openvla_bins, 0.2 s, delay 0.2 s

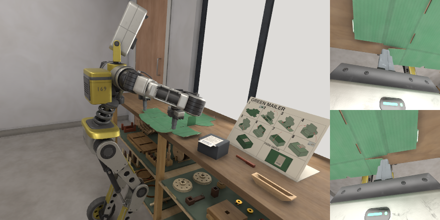R 53 104 1284, -10 92 37, 51 37 -78, 0. L -151 -8 1600, -1 97 23, 52 20 -83, 0. Base. Camera 1330, 6 -95 -30

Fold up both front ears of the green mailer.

128 128 128 128 128 128 3 128 128 128 128 128 128 3 128 128 128
